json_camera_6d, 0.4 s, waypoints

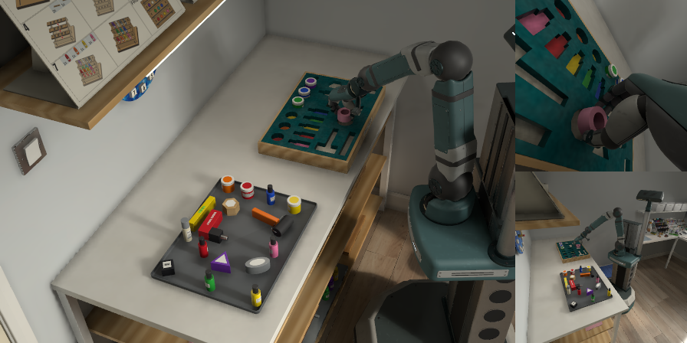R 280 -191 2096, 24 53 81, -80 -36 48, 39, tips 15 19 124, 21 73 126, 4 72 125. Base. Camera 1338, -6 -75 -66
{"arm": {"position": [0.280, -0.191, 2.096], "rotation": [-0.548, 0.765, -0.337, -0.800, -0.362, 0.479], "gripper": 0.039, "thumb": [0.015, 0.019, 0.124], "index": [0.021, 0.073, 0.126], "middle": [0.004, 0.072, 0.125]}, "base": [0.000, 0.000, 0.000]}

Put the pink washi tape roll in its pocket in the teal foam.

{"arm": {"position": [0.283, -0.187, 2.101], "rotation": [-0.547, 0.767, -0.335, -0.801, -0.362, 0.477], "gripper": 0.024, "thumb": [0.014, 0.029, 0.122], "index": [0.020, 0.066, 0.124], "middle": [0.004, 0.069, 0.124]}, "base": [0.000, 0.000, 0.001]}
